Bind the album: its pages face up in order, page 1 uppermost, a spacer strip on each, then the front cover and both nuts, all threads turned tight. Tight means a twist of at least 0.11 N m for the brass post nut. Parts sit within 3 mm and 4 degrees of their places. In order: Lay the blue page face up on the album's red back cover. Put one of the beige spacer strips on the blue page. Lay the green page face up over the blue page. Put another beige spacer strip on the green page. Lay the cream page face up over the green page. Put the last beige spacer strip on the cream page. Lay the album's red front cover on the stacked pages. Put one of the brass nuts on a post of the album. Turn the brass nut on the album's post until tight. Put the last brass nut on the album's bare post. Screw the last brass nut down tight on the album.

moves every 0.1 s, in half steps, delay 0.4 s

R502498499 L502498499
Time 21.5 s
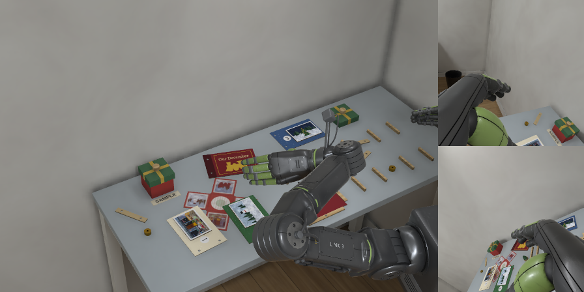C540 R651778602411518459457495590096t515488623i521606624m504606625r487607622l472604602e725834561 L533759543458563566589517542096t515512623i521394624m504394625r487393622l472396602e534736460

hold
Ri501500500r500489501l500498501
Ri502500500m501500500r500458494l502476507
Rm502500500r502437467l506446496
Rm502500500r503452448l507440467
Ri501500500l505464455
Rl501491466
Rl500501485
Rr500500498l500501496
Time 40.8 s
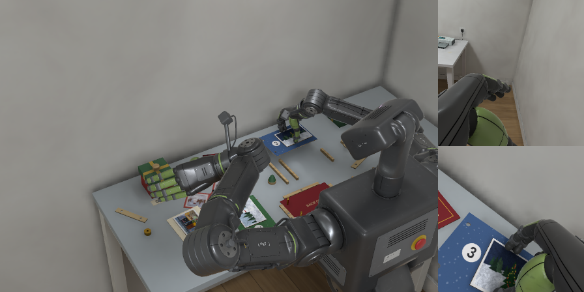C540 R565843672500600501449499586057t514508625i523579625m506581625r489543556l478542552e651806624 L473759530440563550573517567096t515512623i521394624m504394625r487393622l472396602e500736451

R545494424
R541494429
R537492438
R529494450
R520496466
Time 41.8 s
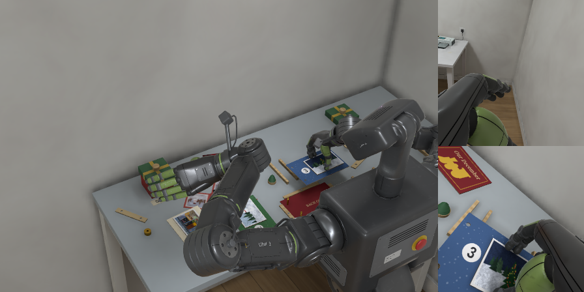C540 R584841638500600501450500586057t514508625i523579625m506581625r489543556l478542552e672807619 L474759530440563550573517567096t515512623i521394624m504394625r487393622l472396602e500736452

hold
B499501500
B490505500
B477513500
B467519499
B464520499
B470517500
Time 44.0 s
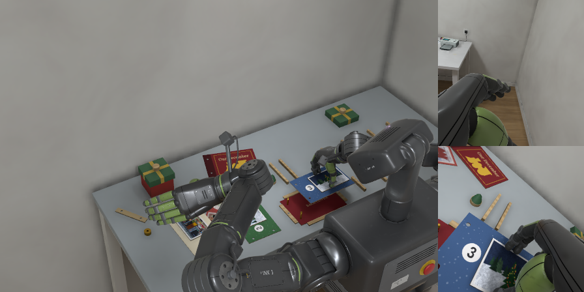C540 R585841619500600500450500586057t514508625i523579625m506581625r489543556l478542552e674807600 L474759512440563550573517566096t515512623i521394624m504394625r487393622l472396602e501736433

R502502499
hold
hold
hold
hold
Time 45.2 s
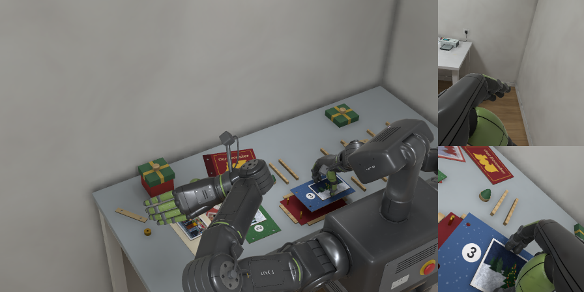C540 R583846613500600501450500587057t514508625i523579625m506581625r489543556l478542552e670811599 L474759512440563550573517567096t515512623i521394624m504394625r487393622l472396602e501736433

R501502498
R500504500
R500504500
hold
R502500499
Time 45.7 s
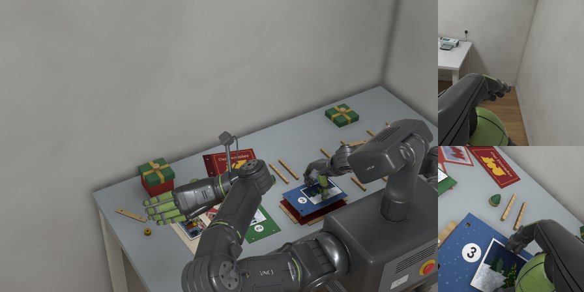C540 R579847611501600500451500587057t514508625i523579625m506581625r489543556l478542552e666813600 L474759512440563550573517567096t515512623i521394624m504394625r487393622l472396602e501735433

hold
hold
R502498501499500502500
R501500502
R502502501
R502504501
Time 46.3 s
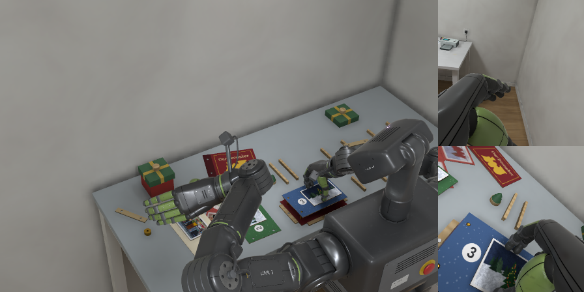C540 R579848611500600500451500587057t514508625i523579625m506581625r489543556l478542552e666813599 L474759512440563550573517567096t515512623i521394624m504394625r487393622l472396602e501736433

R502504501
R502504501
R500504500
R500504500
hold
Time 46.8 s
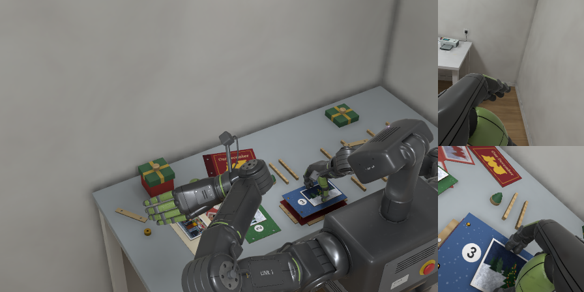C540 R579849611500600500451500587057t514508625i523579625m506581625r489543556l478542552e667814599 L474759512440563550573517567096t515512623i521394624m504394625r487393622l472396602e501736433

hold
R502498499
hold
hold
hold
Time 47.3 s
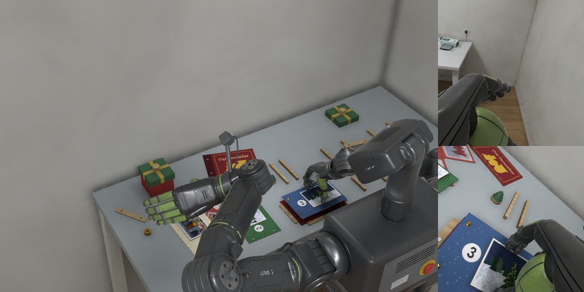C540 R579851611500600500451500587057t514508625i523579625m506581625r489543556l478542552e667814599 L474759512440563550573517567096t515512623i521394624m504394625r487393622l472396602e501736433

hold
R502502499
R502506499
R501510498
R500510500
R502510501
R502508501
R502508501
R501508498
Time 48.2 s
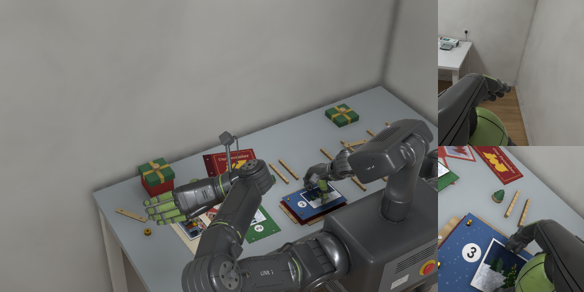C540 R579852611500600500451500587057t514508625i523579625m506581625r489543556l478542552e667815598 L474759512440563550573517567096t515512623i521394624m504394625r487393622l472396602e501736433

R501506498
R500504500
R502502501
R502502501
R502502501
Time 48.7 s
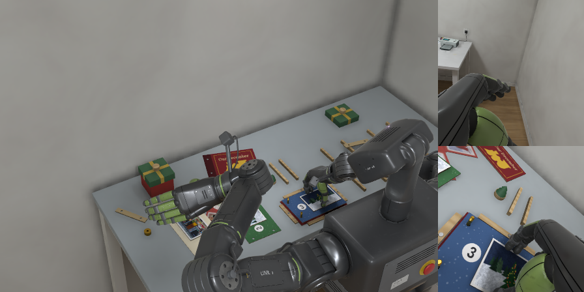C540 R579855611500600500451500587057t514508625i523579625m506581625r489543556l478542552e668816598 L474759512440563550573517567096t515512623i521394624m504394625r487393622l472396602e501736433

R502498501
R502498499
hold
R500498500
hold
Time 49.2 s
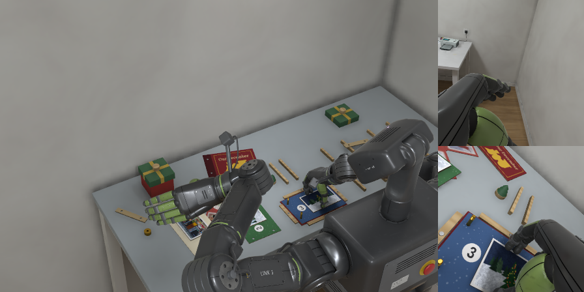C540 R579856611500600500451500587057t514508625i524579625m506581625r489543556l478542552e668816597 L474759512440563550573517567096t515512623i521394624m504394625r487393622l472396602e501736433

hold
Rl500500499
Rt502516499i499496499m500493498r500499502l501499501
Rt501503501i500507501m500504500r500500504l501497503
Rt501493500i500514500m500511500r501498509l501498507
Rt501490500i500514500m500511500
Ri500509499r500499504
Rt500497500i500502500r500500502l500500502
hold
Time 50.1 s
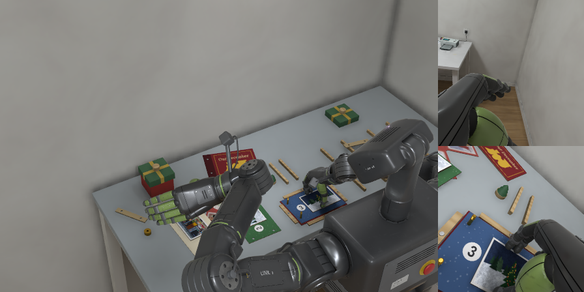C540 R579856611500600500451500587058t514510625i523582626m506584625r490542559l478540554e668816597 L474759512440563550573517567096t515512623i521394624m504394625r487393622l472396602e501736433

hold
R502496499
R502492499
R502478501
R502464501
R500452500
R500446500
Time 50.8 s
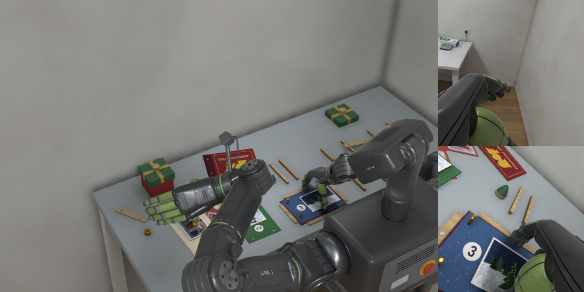C540 R579855611500600500451500587079t515500625i523593626m506594625r490541566l478539559e668816597 L474759512440563550573517567096t515512623i521394624m504394625r487393622l472396602e501736433

R500456500
R502472501
R502486501
hold
R501498498
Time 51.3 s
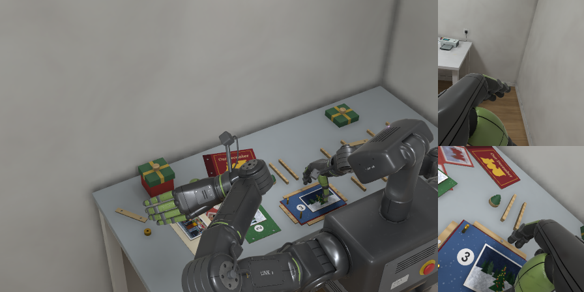C540 R579844611500600500451500587079t515500625i523593626m506594625r490541566l478539559e666812600 L474759512440563550573517567096t515512623i521394624m504394625r487393622l472396602e501735433

hold
hold
Rt500499500i499502500m499494499
Rt500495500i496506500m498473491
Rt500491499i494509499m499459474
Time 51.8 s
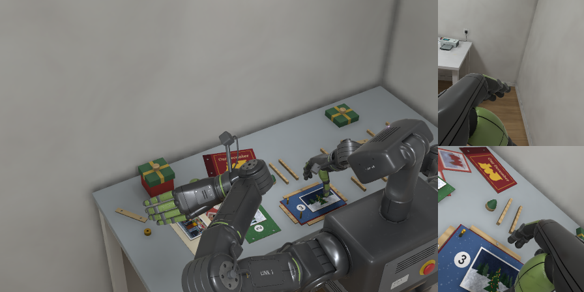C540 R579842611500600500451500587079t515500625i523593626m506594625r490541566l478539559e666812600 L474759512440563550573517567096t515512623i521394624m504394625r487393622l472396602e501736433

Rt500490498i493509498m501461460
Rm501479462
Rm501493481
Rm500498493
Rm500500496
R503498503501500502500t500510501i500495501m500500496
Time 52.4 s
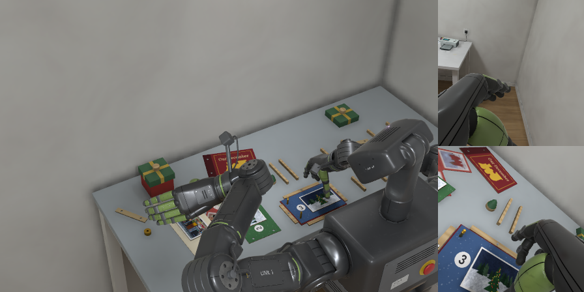C540 R579842611500600500451500587071t515490624i516605624m505547590r490541566l478539559e666812600 L474759512440563550573517567096t515512623i521394624m504394625r487393622l472396602e501736433

R513498512505498504500t500516501i500489502
R526498524511496505500t500514497i500487501
R542496541520492510500t500511492i500487494
R557496556525488514500t501512484i500489489
R567496563526488512500t501510486i501488483e604458466
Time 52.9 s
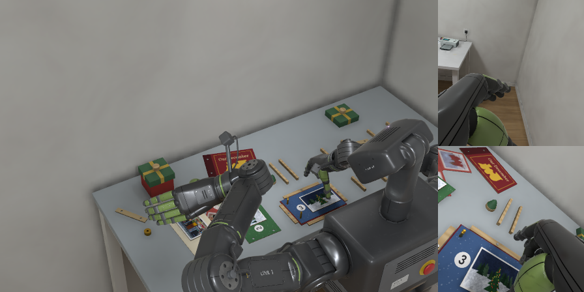C540 R579842611499600500451500587068t515491624i515604624m506544575r490541566l478539559e666812600 L474759512440563550573517567096t515512623i521394624m504394625r487393622l472396602e501736433

R570496568524488509500t501511490i501490488
R569496572522486504500t501509496i502490494
R566496573517486499500t500502499i500499498r500500499
R564498573508488494500t500506499i501494498m500500497r500500497l501500498
R566502575500488492500t500501500i500497500m501500500r500499500l501500500
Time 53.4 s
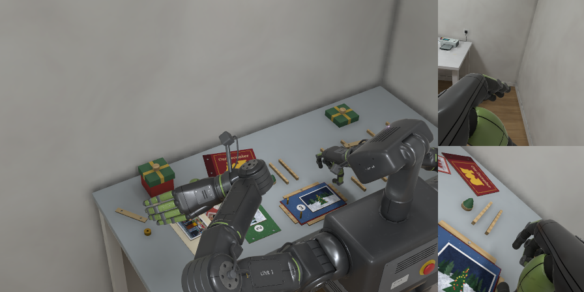C540 R592841625489597520444478580030t516516608i516578610m506544574r490541566l478539560e691803592 L474759512440563550573517566096t515512623i521394624m504394625r487393622l472396602e501736433

R565504577493486490500t500501500m500500501r500500501
R565506577487486488500l500500501
R565508577480486490500t501506498i501494498m500500498r500500498l500500499
R562512574476486491500t500499500i500500501m500499500r499500500l500500501
R552526565475488493500t500499501i500501501m500500501r500500501l500500501
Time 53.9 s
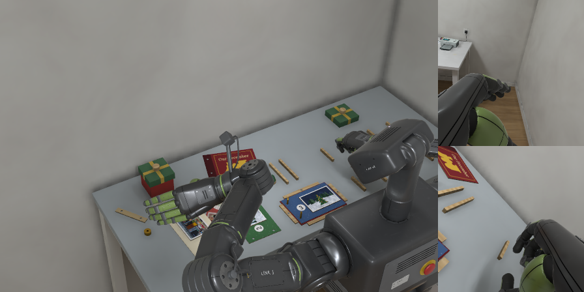C540 R611841646490596527433474570018t517524606i517570607m507544573r490540565l479539559e702793587 L474759512440563550573517566096t515512623i521394624m504394625r487393622l472396602e501736433

R541542552477490493500m500500501r500500501l500500501
R525544528487492496500i500501500
R510534509
R502518501
hold
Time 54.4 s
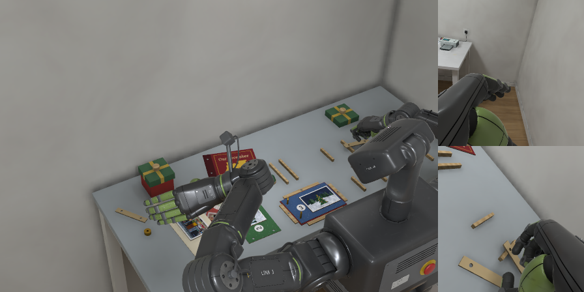C540 R626845664496600508425492565017t517524606i517569608m506543574r490540566l479539560e698792590 L474759512440563550573517566096t515512623i521394624m504394625r487393622l472396602e501736433

hold
hold
R499512498
R497526497499498498500
R497532497
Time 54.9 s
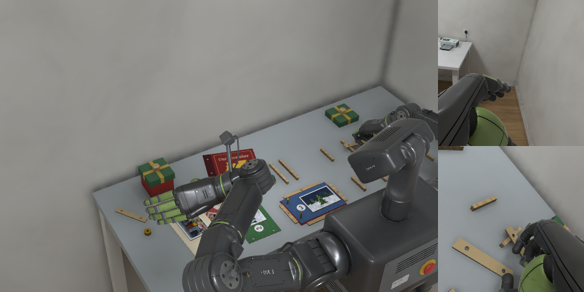C540 R629853667497600502422497563018t517524607i517570608m506543574r490540566l479539560e694796593 L474759512440563550573517566096t515512623i521394624m504394625r487393622l472396602e501735433

R498530499
R501518498
R501504498
hold
hold
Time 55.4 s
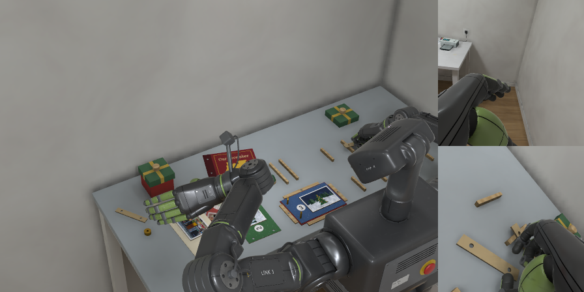C540 R629859667499600501422498562018t517524607i517570608m506543574r490540566l479539560e692798593 L474759512440563550573517566096t515512623i521394624m504394625r487393622l472396602e501735433

hold
hold
R498498499
hold
R498498499
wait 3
R501502498
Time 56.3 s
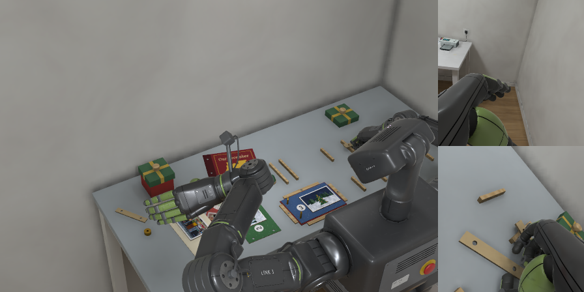C540 R629860667498600501422498562018t517524607i517570608m506543574r490540566l479539560e692799593 L474759512440563550573517566096t515512623i521394624m504394625r487393622l472396602e501735433

R502506499
R502506499
R501504498
R499504498
R500498500
hold
R498496499
